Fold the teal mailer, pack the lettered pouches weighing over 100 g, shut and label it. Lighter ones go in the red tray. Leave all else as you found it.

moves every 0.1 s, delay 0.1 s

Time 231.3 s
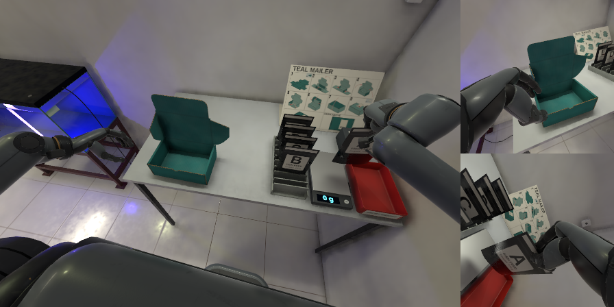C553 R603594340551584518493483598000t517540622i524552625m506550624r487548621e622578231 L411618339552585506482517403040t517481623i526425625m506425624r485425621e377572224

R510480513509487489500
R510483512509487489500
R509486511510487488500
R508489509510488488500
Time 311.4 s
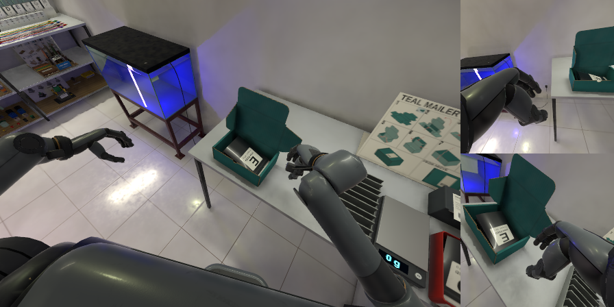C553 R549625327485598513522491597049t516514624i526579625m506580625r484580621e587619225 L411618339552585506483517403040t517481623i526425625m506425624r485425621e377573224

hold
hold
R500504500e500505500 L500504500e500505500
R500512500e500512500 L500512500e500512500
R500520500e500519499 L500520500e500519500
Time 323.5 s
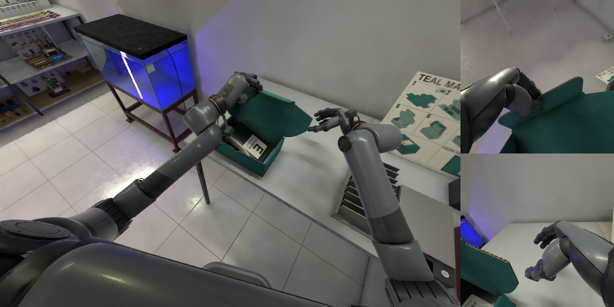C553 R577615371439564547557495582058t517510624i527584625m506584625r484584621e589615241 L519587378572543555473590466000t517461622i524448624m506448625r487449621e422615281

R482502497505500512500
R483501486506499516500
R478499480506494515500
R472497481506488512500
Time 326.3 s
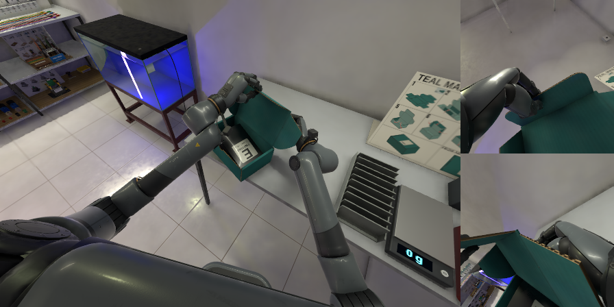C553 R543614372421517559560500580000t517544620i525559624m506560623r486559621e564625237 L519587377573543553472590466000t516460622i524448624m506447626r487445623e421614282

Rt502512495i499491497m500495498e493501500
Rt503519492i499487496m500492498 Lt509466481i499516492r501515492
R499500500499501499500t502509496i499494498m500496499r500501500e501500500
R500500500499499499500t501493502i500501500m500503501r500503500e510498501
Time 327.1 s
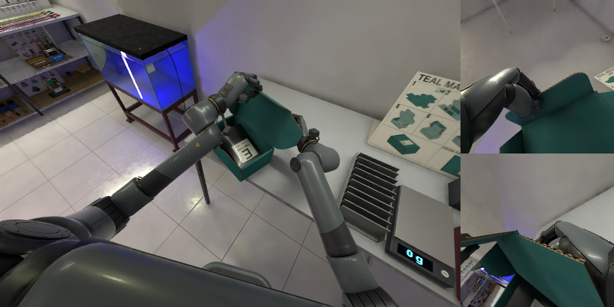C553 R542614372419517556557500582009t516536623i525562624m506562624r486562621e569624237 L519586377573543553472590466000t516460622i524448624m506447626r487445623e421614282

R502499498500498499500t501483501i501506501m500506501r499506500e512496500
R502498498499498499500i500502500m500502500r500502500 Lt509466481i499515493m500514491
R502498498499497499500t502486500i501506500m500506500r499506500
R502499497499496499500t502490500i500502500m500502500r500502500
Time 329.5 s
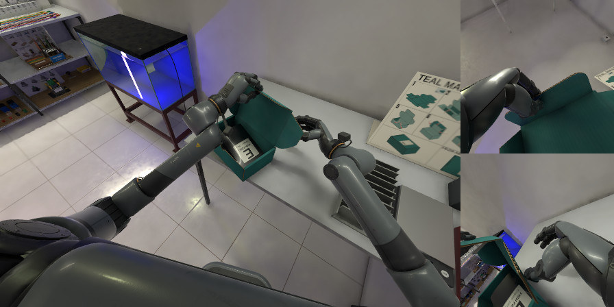C553 R555614362415528545547500588060t517508623i527584625m506584625r484584621e596612230 L520587377573543554472590466000t517460622i524447625m506446626r487444623e421614282

R508516475501510500500 Lt500502500i500499500m500498500r500498500
R497517474501512501500 Lt500502500i500498500r500498500
R487517473501513502500t499501500 Lt500506500i501494499m500494499r499492500
R478511478501512502500 Lt500507501i501494500m500493499r499493499
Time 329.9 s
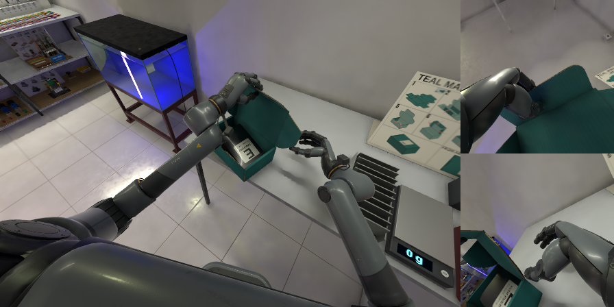C553 R559622350424527560562500578059t517509623i527584625m506584625r484584621e583621215 L519587378572543554473590465003t516464622i524445624m506443626r486441623e422615282

R471505487501511501500e435511484 Lt501507501i501495500m500495499r500497498
R468501500501509501500 Lt501505501i500497501
R468501511501507501500 Lt500501501
R472501519501505501500e457500518 Lt500499500r500501500
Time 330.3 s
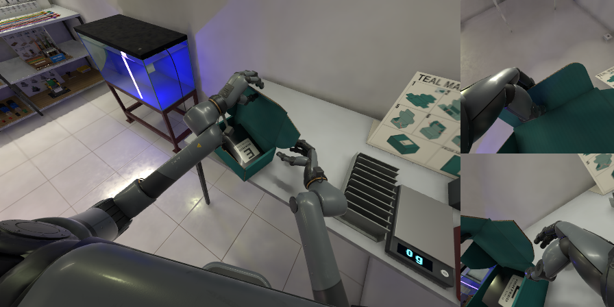C553 R548624347434524571573500568058t517510623i527584625m506584625r484584621e555626208 L520587378572543554473590465017t517472623i525438625m506437625r486437621e422615282

R478501524501504501500e476500522
R487500523501503501500e489500521
R495500519501502501500e496500518
R502500516e506501515
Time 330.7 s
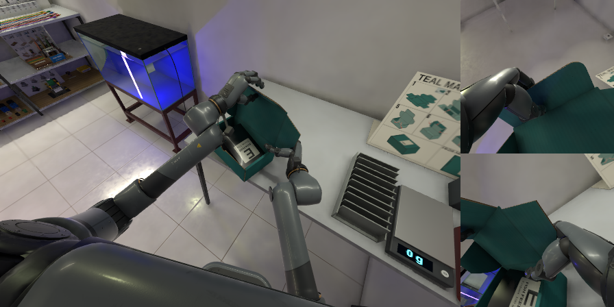C553 R540624356438523575577500564058t517510623i527584625m506584625r484584621e542626216 L520587378572543554473590465017t517471623i525438625m506437625r486438621e422615281

R507500514500500500500e516503514 Lt500499500
R509500514500498500500e526503514
R510500514500497500500e529501514
R510500513500496500500e528500514
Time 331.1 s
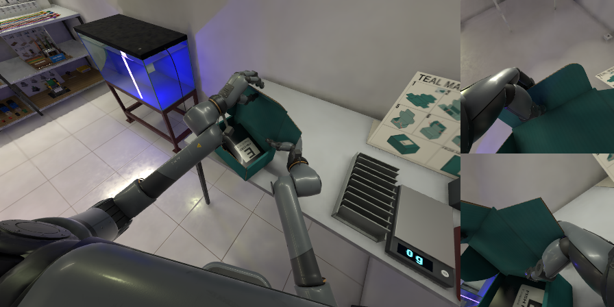C553 R542624362437522575577500564058t517510623i527584625m506584625r484584621e548627223 L520587378572543554473590465016t517470623i525438625m506437625r486438621e422615282

R509500513500496500500e526499514 Lt500499500
R508500514500496499500e526497515 Lt500498500
R508500514500496500500
R508500514500496500500
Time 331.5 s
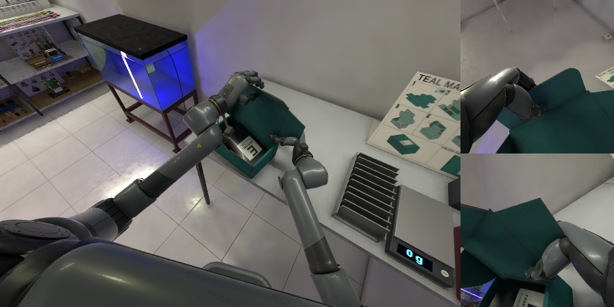C553 R546624368432522570572500570058t517510623i527584625m506584625r484584621e560627229 L520587378572543554473590465015t517469623i525438625m506437625r486438621e422615282

R508500514499496500500
R507500515499495500500
R506500514500495500500t501500501
R504500509
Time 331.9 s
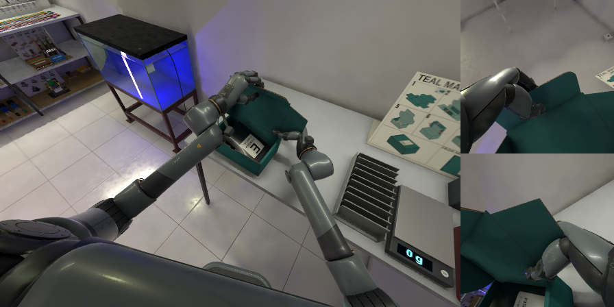C553 R549625375427522565567500574058t517510623i527584625m506584625r484584621e570624236 L520587378572543554473590465014t517468623i525438625m506437625r486438621e422615282

R503499500499498499500
R510498485497498496500
R520497473495497494500 Li500500499
R528497470493497492500t500500499
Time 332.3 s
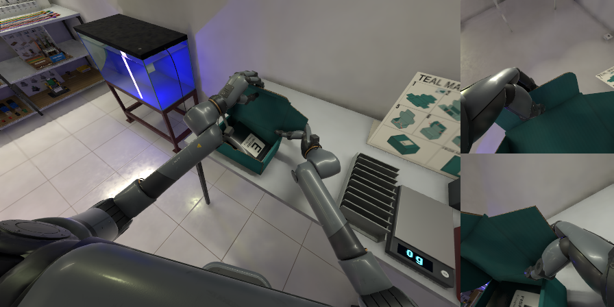C553 R552624372426527562565500576058t517510624i527584625m506584625r484584621e578621236 L520587378572543554473590465014t517468623i525438625m506437625r486438621e423615281

R531496473493498491500t499500499
R530494481493500489500
R529490489493500487500 Li500500501
R531481500493500486500
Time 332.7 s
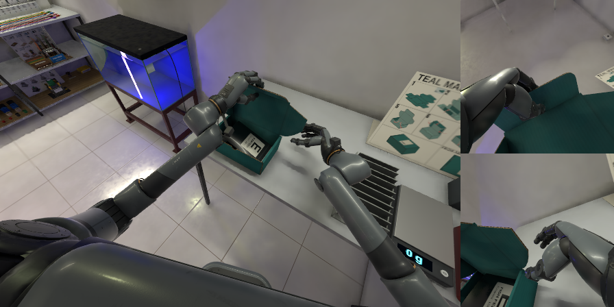C553 R563623362430541558563499577058t517510623i527584625m506584625r484584621e594614227 L519587378572543554473590465014t517468623i525438624m506437625r486438621e422615282

R532477509493500486500
R521483508495500491500
R507494503
R500499500500500499500
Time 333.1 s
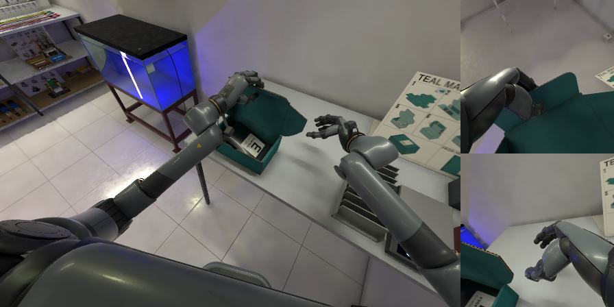C553 R575616363439558553563495578058t517510623i527584625m506584625r484584621e606603231 L519587378572543554473590465014t517468623i525438625m506437625r486438621e422615281

hold
hold
hold
hold
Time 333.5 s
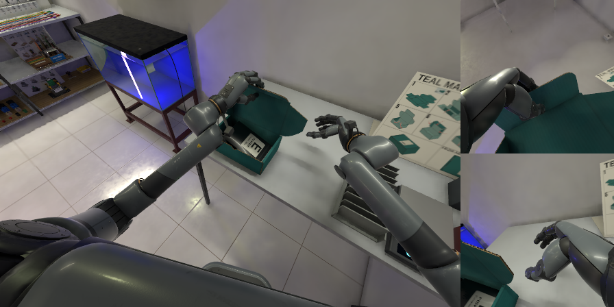C553 R575616363439559553563495578058t517510623i527584625m506584625r484584621e607603231 L520587378572543554473590465014t517468623i525438625m506437625r486438621e422615282

R499500500 L500500500
L500501500
R499500500
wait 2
L503501504t500499500i500503500m500501500r500502500
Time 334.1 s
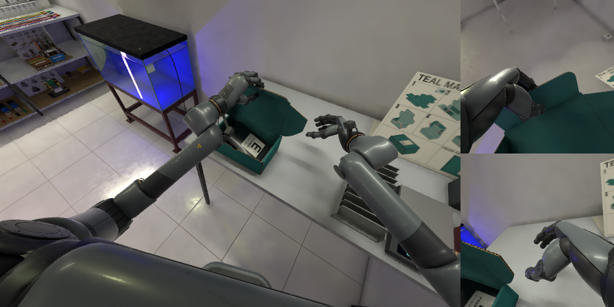C553 R575616364439559553563495578058t517510623i527584625m506584625r484584621e607603231 L520587378572543554473590465014t517468623i525438625m506437625r486438621e422615281

L505503508t500494498i500505498m500502499
L507505509t500498499i500503499
L506504509t500494498i500504498m500502499
L503502505t501491497i500505498m500503499
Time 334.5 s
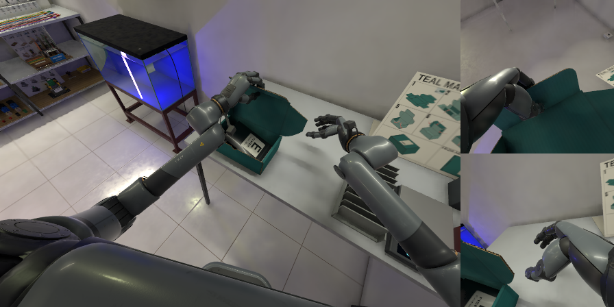C553 R575616364439559553563495578058t517510623i527584625m506584625r484584621e607603232 L521588380572543554473590465009t517465623i525442624m506439624r486439621e425615283

Lt501486496i499508498m500504499
L500499500r500505500
R500499499 L500499500t502481492i499511496m500505498
Lt504472485i499517491m500507497
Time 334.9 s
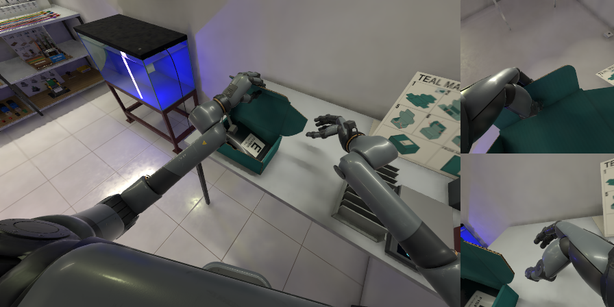C553 R575616364439559553563495578058t517510623i527584625m506584625r484584621e607603231 L522589382572543554473590465001t517460621i524444623m506442623r486440621e426615284

Lt504472485i499518491
Lt505471484i498520490m500507497r500503500
Lt505472485
Li498521490
hold
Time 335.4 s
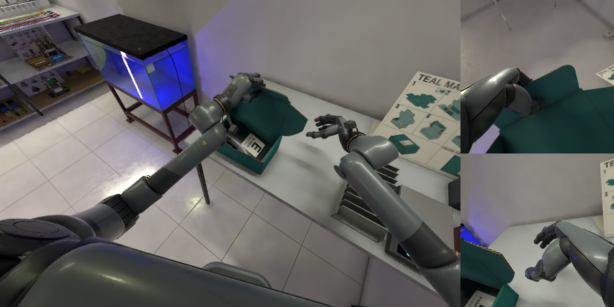C553 R575616363439559553563495578058t517510623i527584625m506584625r484584621e607603231 L522590382572543554473590465000t517458621i524444623m506445622r487446621e426615284

Lr500505498
hold
L500498499
Lt505471484r500502499
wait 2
L498500498
L496503494
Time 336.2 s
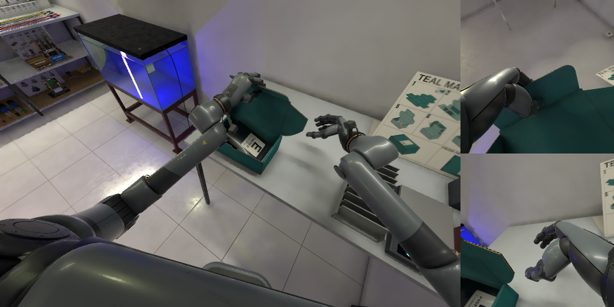C553 R575616363439559553563495578058t517510623i527584625m506584625r484584621e607603231 L522589382572543554473590465000t517458621i524445624m506445622r487447621e426615284

L494506492
L494508491
L496509494t505472485r500504498
hold
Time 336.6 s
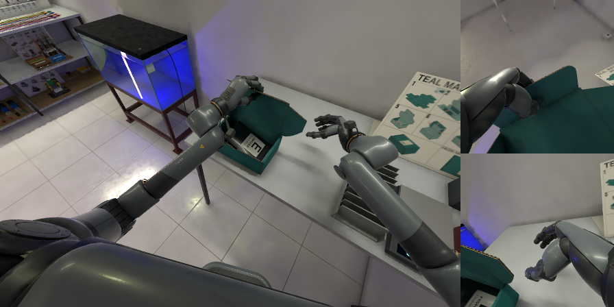C553 R575616363439559553563495578058t517510623i527584625m506584625r484584621e607603232 L520591379572542555473590466000t517458621i524445624m506445622r487446622e424616281

L500506501r500506497
L500506501
L500507501
hold
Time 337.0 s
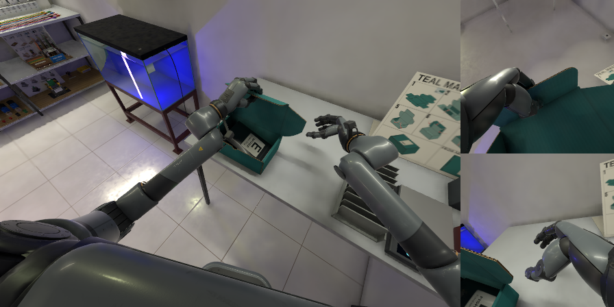C553 R575616363439559553563495578058t517510623i527584625m506584625r484584621e607603232 L520591378572542555473590466000t517458621i524445623m506445622r487446621e424616280

L501507501
L501508502
hold
hold
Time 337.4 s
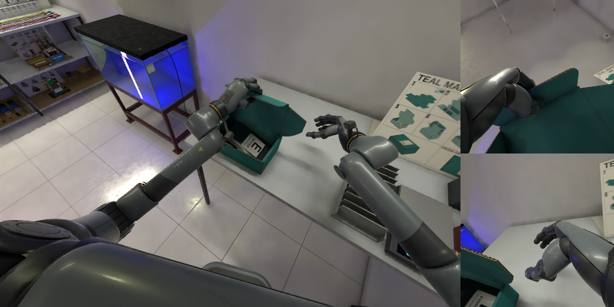C553 R575616363439559553563495578058t517510623i527584625m506584625r484584621e607603232 L520592378573542555473590466000t517459621i524445623m506445622r487446621e424616280

hold
R503494512497496495500
R505489522495493492500 L501508501
R496491523497495497500 L501508502
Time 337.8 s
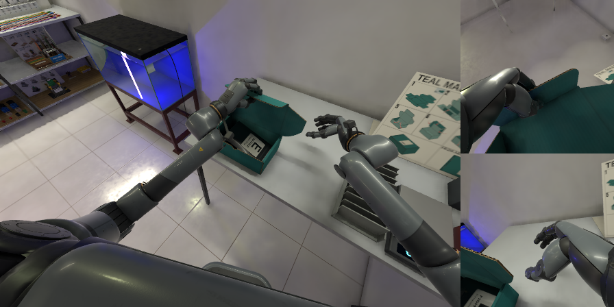C553 R575615365439561551561494579058t517510623i527584625m506584625r484584621e608601234 L520592378572542555473590466000t517459621i524445623m506445622r487446621e424616280

R483499518500498504500
R479503509503500509500
R483504500504500511500 L500508501
R484505490505498513500
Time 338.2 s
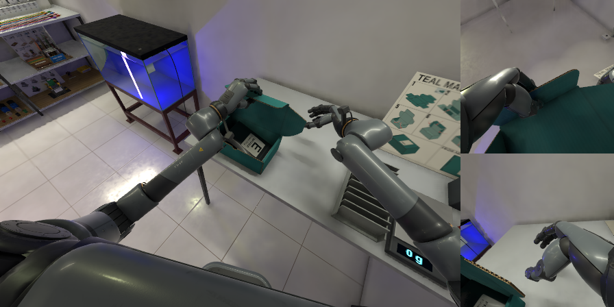C553 R570613372435559548557496582058t517510623i527584625m506584625r484584621e607599242 L520592378573542555473590467000t517459621i524445623m506445622r487445621e424617280

R483504483505496513500 L501508502
R480505483505494511500e502503483 L501508502
R478504487504491509500e508494492
R476503493504488508500
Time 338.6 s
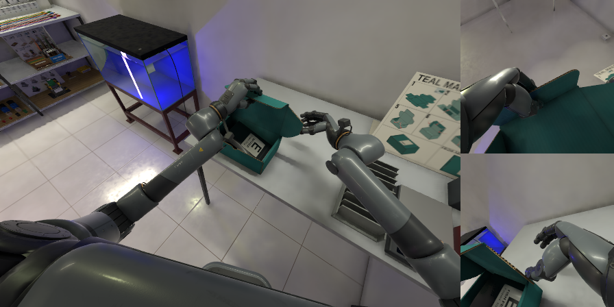C553 R563614367425545548554500584057t517510623i527584625m506584625r484584621e605604236 L520592378573541555473590467000t517459621i524446623m506445622r487445621e424617280

R476503498504487507500t500496501 L501509502
R475502504503487507500t500494501
R477502508502489507500t501494500
R487501507502494505500t501495500
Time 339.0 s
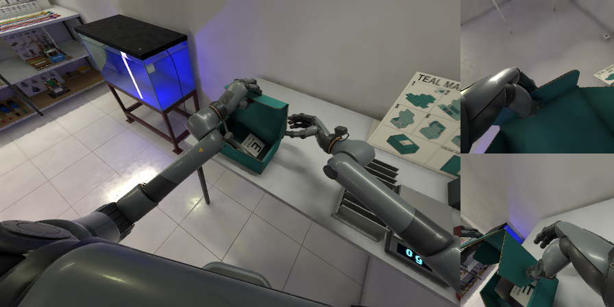C553 R552615364413533536538500592055t516512624i527584625m506584625r484584621e611595240 L520592378573541555473591467000t517459621i524446623m506445622r487445621e424617280

hold
L501509502
R500500501t501500500
hold
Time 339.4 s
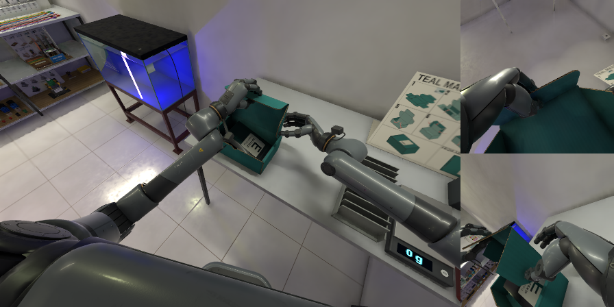C553 R547615366408527530531500595061t516507624i527584625m506584625r484584621e613589245 L520592378573541555474591467000t517459621i524446623m506445622r487445621e424617280

R499501502t501501500i500498500m500497500r500498500
R494501504500500502500t501504500
R487501507501500503500i500495500m500495500r500496500
R484501507501502503500t500505500
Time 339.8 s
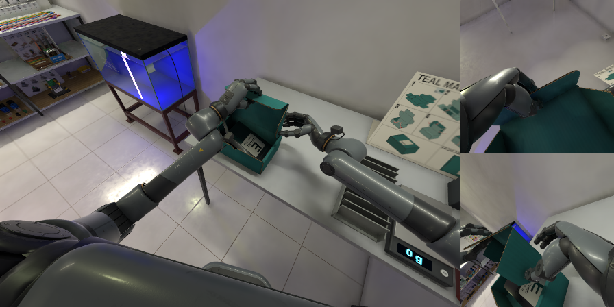C553 R546615366408526530531500595059t516507624i527583625m506582625r484583621e613590246 L520592378572541555474591467000t517459621i524446623m506445622r487445621e424617280

R489502505500505502500t500505500i500495500m500495500r500495500
R493502504500507502500t501500500i500499500m500499500r500495500
R495502504501508502500t501506500i500497500m500499500r500494500 Lt507470484m500506498
R495502505501508502500
